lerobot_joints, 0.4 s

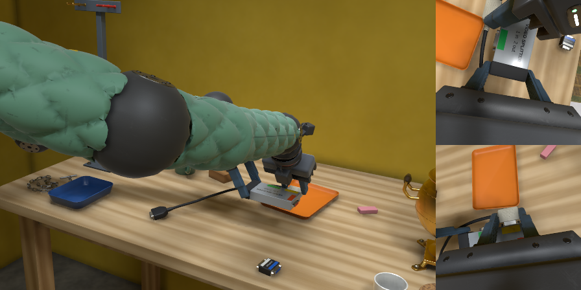R joints 70 4 -94 59 70 -39 10, 946 247 107, 37 47 -80, 78 -63 -1, 39. L joints 24 30 -23 94 44 -76 -14, 843 275 96, 40 -30 -87, -60 -80 -1, 66. Torso joints 824. Camera 590 -733 553, 16 93 -32, 99 -15 4
{"right_j1.pos": 70.1, "right_j2.pos": 3.8, "right_j3.pos": -93.7, "right_j4.pos": 58.9, "right_j5.pos": 69.8, "right_j6.pos": -38.9, "right_j7.pos": 10.0, "right_grip.pos": 35, "left_j1.pos": 24.4, "left_j2.pos": 30.1, "left_j3.pos": -22.8, "left_j4.pos": 94.3, "left_j5.pos": 43.9, "left_j6.pos": -76.2, "left_j7.pos": -14.5, "left_grip.pos": 60, "t1.pos": 823.9}

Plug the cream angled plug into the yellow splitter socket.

{"right_j1.pos": 70.9, "right_j2.pos": 2.4, "right_j3.pos": -93.8, "right_j4.pos": 56.7, "right_j5.pos": 73.6, "right_j6.pos": -44.5, "right_j7.pos": 6.8, "right_grip.pos": 26, "left_j1.pos": 24.2, "left_j2.pos": 30.0, "left_j3.pos": -22.5, "left_j4.pos": 94.6, "left_j5.pos": 41.8, "left_j6.pos": -76.0, "left_j7.pos": -12.1, "left_grip.pos": 51, "t1.pos": 823.9}
